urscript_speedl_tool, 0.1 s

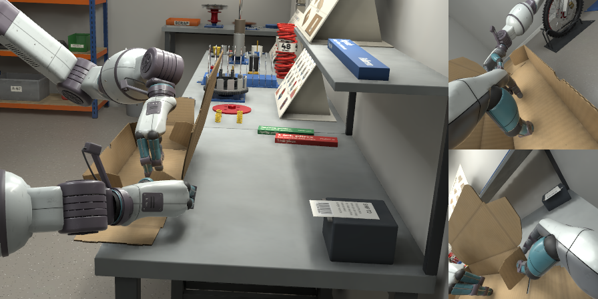R -88 433 1122, 7 31 95, 100 -1 -8, 6, tips 22 39 151, 24 78 153, 9 54 90. L -145 458 1325, 12 99 -1, 8 0 100, 44, tips 21 -14 153, 21 -102 154, 8 -54 93. Base. Camera 1221, 1 29 96, 100 -4 0

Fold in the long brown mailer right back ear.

speedl(in_tool([0.011, -0.009, 0.025, 0.00, 0.00, 0.00]), a=5) # right
rq_move(255) # right
set_thumb([0.013, 0.100, -0.043]) # right
set_index([0.016, -0.096, -0.053]) # right
set_middle([0.000, 0.001, -0.021]) # right
speedl(in_tool([0.000, 0.000, 0.000, 0.00, 0.00, 0.00]), a=5) # left
rq_move(159) # left
set_thumb([0.000, 0.000, 0.000]) # left
set_index([0.000, 0.000, 0.000]) # left
set_middle([0.000, 0.000, 0.000]) # left
set_base([0.000, 0.000, 0.00])
